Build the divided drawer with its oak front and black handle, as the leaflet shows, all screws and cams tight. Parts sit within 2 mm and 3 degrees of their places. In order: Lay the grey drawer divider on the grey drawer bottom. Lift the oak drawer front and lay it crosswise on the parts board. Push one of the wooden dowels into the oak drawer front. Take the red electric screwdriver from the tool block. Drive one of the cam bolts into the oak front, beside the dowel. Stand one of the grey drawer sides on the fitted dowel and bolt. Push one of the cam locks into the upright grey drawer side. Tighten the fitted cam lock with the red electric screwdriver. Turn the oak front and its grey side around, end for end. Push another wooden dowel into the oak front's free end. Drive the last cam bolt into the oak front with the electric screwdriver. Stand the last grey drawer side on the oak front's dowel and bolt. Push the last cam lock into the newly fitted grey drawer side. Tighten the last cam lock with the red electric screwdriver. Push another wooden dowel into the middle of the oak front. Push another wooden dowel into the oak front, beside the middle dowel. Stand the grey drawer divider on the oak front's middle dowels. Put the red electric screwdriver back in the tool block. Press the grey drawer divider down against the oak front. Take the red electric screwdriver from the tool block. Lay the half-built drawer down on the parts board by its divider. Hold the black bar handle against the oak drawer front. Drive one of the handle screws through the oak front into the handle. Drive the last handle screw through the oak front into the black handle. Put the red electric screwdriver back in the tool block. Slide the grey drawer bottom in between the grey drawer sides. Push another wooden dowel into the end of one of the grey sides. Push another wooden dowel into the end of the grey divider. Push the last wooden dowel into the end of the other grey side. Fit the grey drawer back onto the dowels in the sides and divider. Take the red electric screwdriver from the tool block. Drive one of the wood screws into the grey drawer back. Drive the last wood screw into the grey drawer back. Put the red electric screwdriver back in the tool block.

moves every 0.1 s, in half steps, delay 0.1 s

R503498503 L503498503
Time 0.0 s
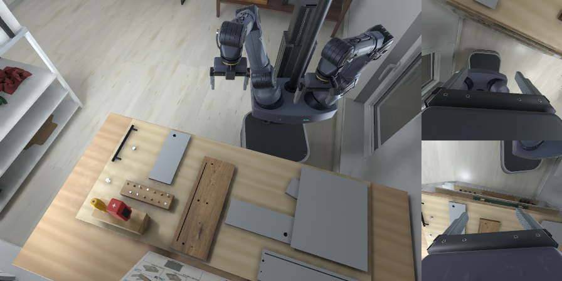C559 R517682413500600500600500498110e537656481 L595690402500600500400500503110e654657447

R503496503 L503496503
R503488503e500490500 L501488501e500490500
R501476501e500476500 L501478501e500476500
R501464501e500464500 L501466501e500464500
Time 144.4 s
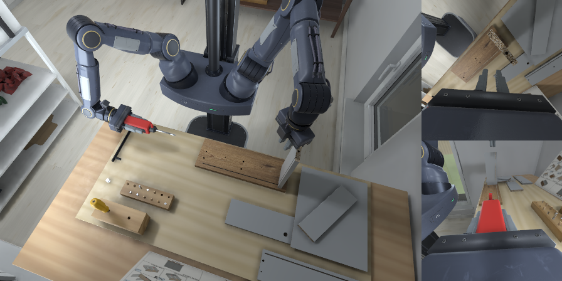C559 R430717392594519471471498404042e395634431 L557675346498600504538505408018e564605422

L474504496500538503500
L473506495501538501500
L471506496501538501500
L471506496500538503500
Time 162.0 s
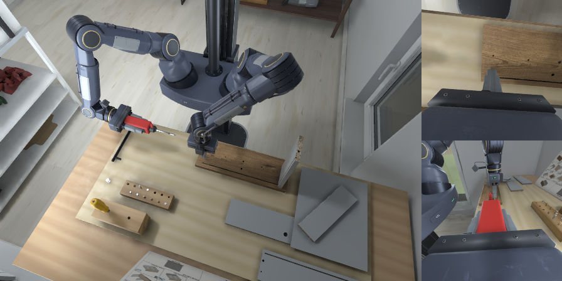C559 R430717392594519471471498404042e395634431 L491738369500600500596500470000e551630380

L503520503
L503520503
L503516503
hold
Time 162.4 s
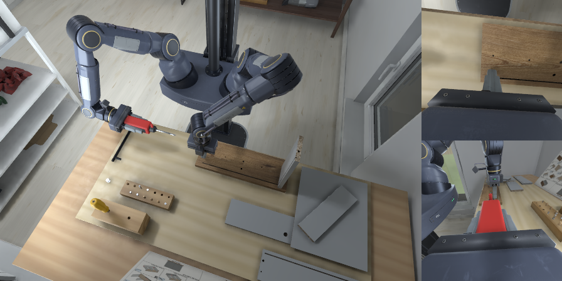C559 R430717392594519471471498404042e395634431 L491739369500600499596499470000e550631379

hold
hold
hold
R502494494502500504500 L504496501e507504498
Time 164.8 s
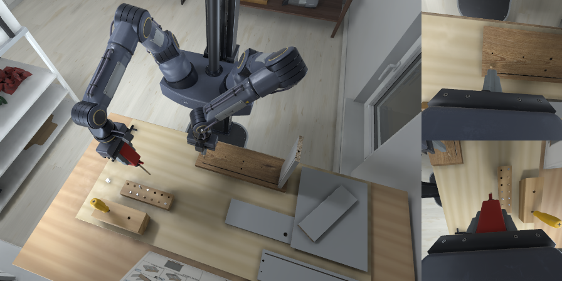C559 R429695345515599496472500404042e442618422 L492732369501600500596499470000e554627382

R497470455509500535500
R498480460507500531500
R498494472506500524500
R498516485504500514500
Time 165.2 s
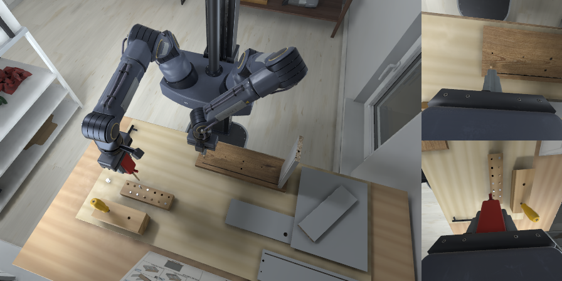C559 R428690335491600503471501404042e449628411 L492732369501600500596499470000e554627382

R498530496
R499522501
R500508503
hold
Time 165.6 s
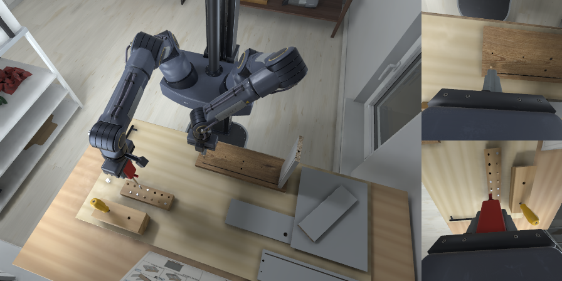C559 R428695334487599504471501404042e451633408 L492732369501600500596499470000e554627383

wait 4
R499496504 L497498503
R498496506
R499496504499500501500
hold
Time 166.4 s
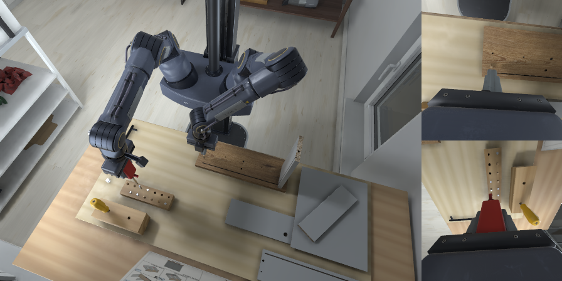C559 R427695334488599504471501404042e451632408 L491732369501600500596499470000e553627382

hold
hold
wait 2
R500506503
R502514504
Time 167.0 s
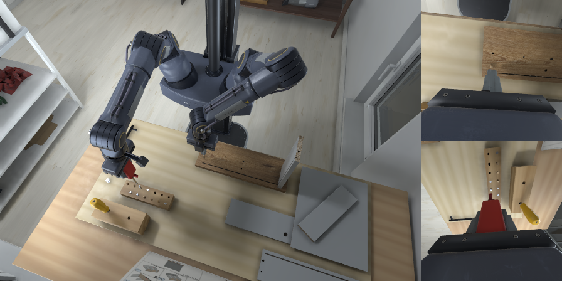C559 R427695334487599504471500404042e452632408 L491732369501600500596499470000e553627382

R502518504
R500516503
R500512503
R500510503
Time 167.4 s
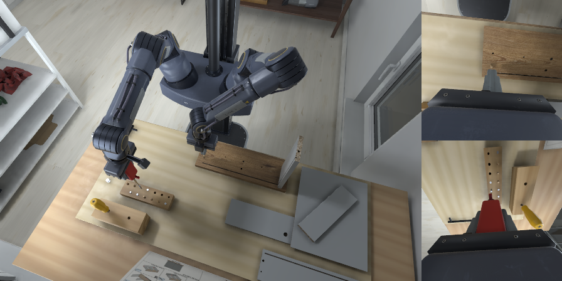C559 R428699334487599504471500404042e452632408 L491732369501600500596499470000e553627382

R500508503e505510494
R500510503
hold
hold
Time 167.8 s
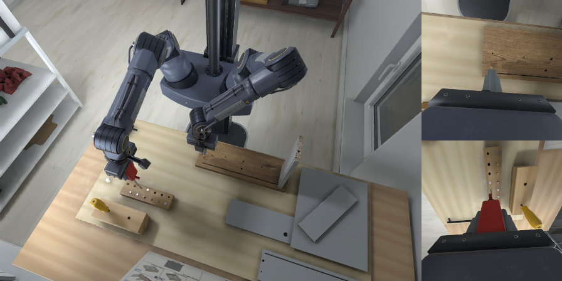C559 R428699334487599503472499404042e453633408 L491732369501600500596499470000e553628382

R499500504
R499484504
R497468503
R499458501 L500498503
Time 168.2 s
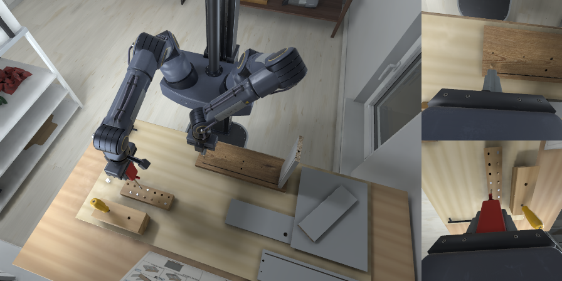C559 R428699334487599504471500404042e453633408 L491732369501600500596499470000e553628382

R500468503
hold
hold
hold
hold
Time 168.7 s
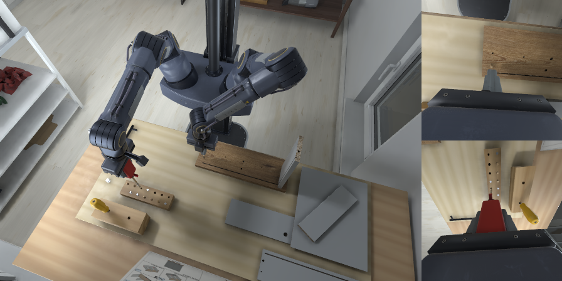C559 R428694334487599504471500404042e452632408 L491732369501600500596499470000e553628383

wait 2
R503478505500498500500 L511498499
R511464512500492500500 L527498494
R528466522500480500500 L552498487
R544484534500470500500 L573500482
R555496538500464500500 L588500479
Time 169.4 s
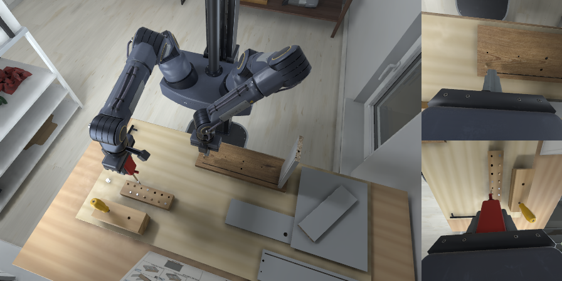C559 R430689336487599503478500402042e453629411 L497732367501600500596499470000e557627384

R553498539500462500500 L594498476
R553498539500462500500 L596498473
R553498539500462500500 L595498475
R555498541501462499500 L591500476
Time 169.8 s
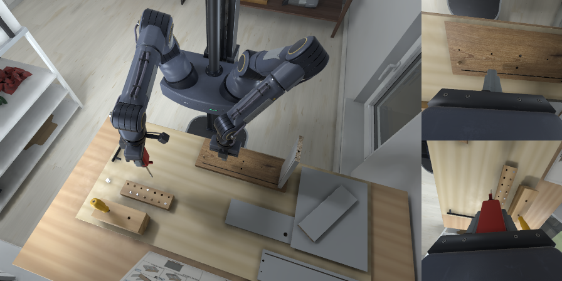C559 R442690343486599500504500400042e459620420 L515732361500600500596500470000e570625390

R555498541501462499500 L581498478
R553498539500462500500 L559498485
R553498539500462500500 L538498491
R553498539500462500500 L515498498
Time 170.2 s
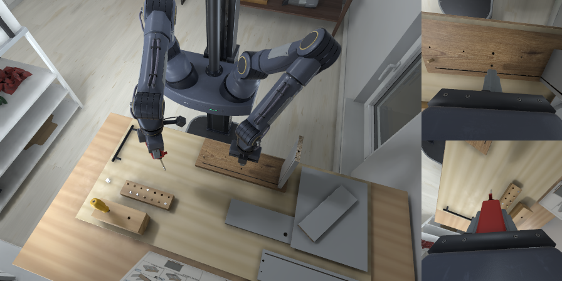C559 R454690350487599496532500405042e462614429 L532732356500600500596500470000e578624396

R553498539500462500500
R555498541501462499500
R553498542501462499500
R555498541500462500500
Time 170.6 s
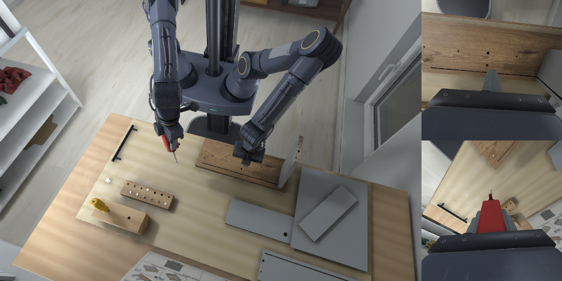C559 R465690358488599493557501418042e463610437 L534732355500600500596500470000e579623397

R555498541500462500500
R553498539500462500500
R553498542501462499500e506488527
R553498542499462499500
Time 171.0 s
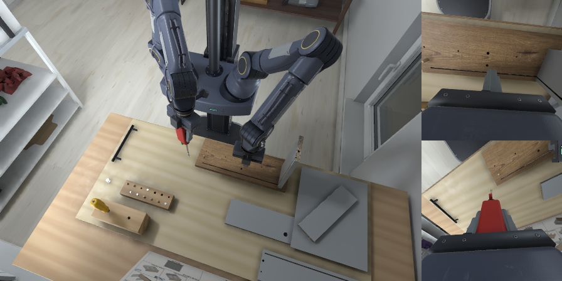C559 R477691366491599490577501437042e463607443 L534732355501600500596499470000e579624397

R555500541500462500500
R552502538500464500500
R543506533501470499500
R531512525501478499500
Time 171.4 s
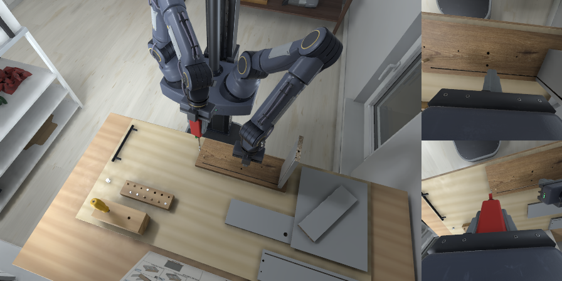C559 R489691373494599488592501460042e465605448 L534732355501600500596499470000e579623397

R519520517500486500500
R508528509500494500500
R502530504
R497520503
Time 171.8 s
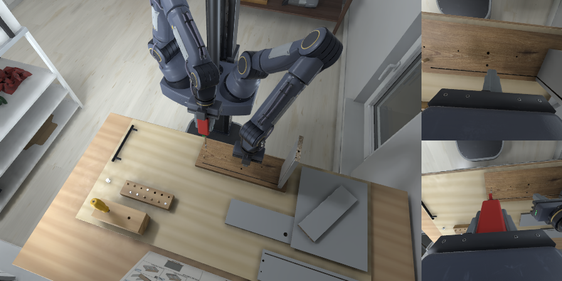C559 R494696376495599488596501470042e465605448 L534732355501600500596499470000e579623397

hold
L500498503
hold
hold
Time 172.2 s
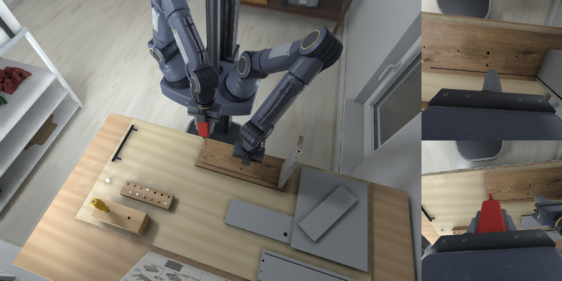C559 R493699376496599488596501470042e466606447 L534732355501600500596499470000e579623397

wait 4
R500500503
R500504503
R500506503
R500504503
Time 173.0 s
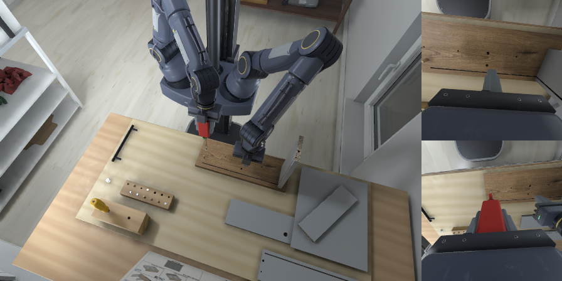C559 R494700376496599488596501470042e466606447 L534732355501600500596499470000e579623397

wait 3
R499498501
hold
R497500503
R497502503
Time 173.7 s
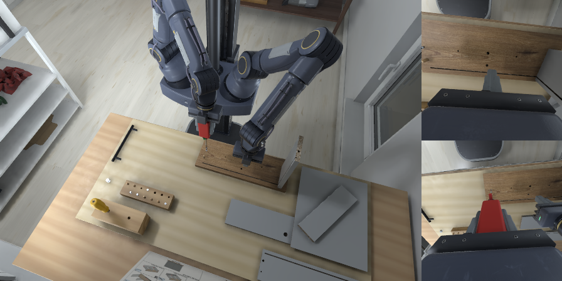C559 R494701376496599488596501470042e467606446 L534732355501600500596499470000e579623397

R497504503
R499504504
R499502504
hold
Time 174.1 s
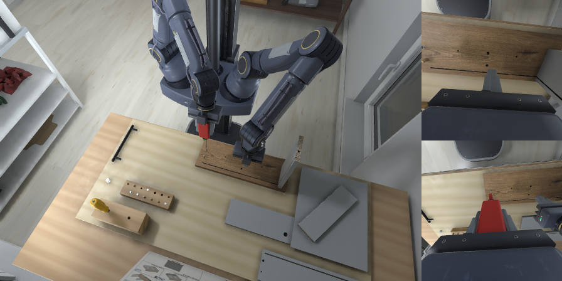C559 R494701376496599488596500470042e467606446 L534732355501600500596499470000e579623397

hold
R499502501500500500500
R499504501
R499506501
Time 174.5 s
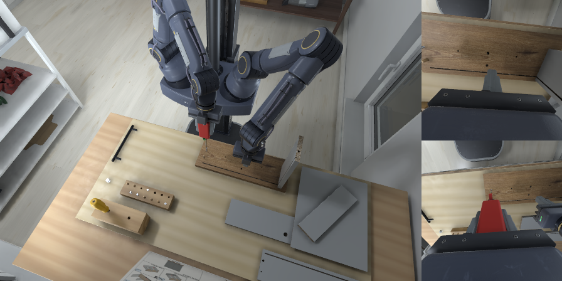C559 R494701376496599488596500471042e467606446 L534732355501600500596499470000e579623397

R497510503
hold
hold
hold
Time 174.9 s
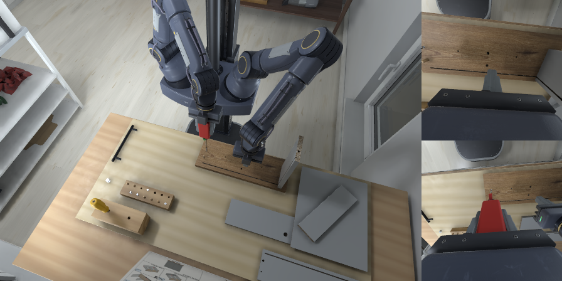C559 R494702376496599488596500471042e467606446 L534732355501600500596499470000e579623396

R497512503
R497516503
R497518503
R499520501
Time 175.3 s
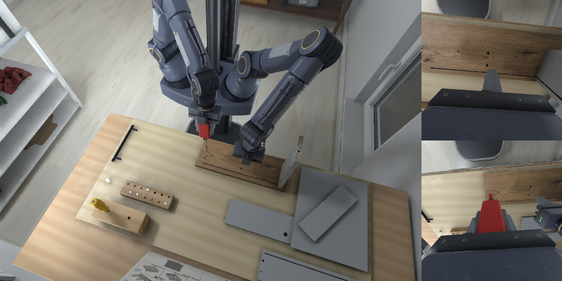C559 R494702376496599488596501471042e467606446 L534732355501600500596499470000e579623396

R499522501
hold
R497520503
hold
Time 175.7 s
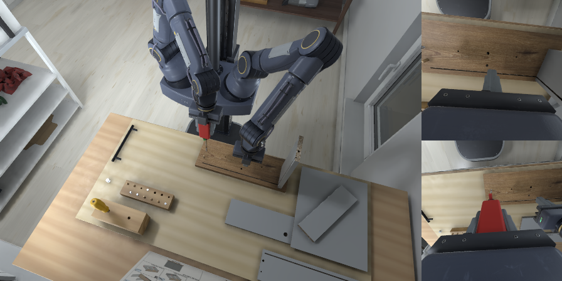C559 R494702376495599488596501471042e467606445 L534732356501600500596499470000e579624396

hold
hold
R497518503
R497518503
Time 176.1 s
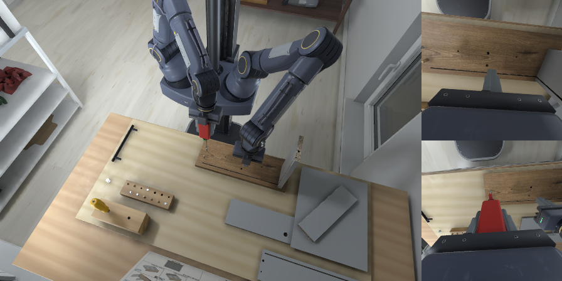C559 R494703376495599488596501472042e467607445 L534732355501600500596499470000e579624396

R497518503
R497518503
hold
hold
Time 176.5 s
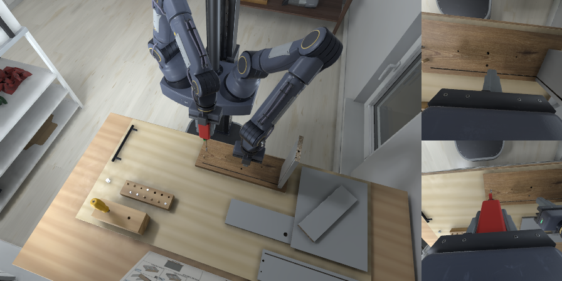C559 R494703376496599488596501472042e467607445 L534732356501600500596499470000e579623396

R497518503
hold
R497520503
hold
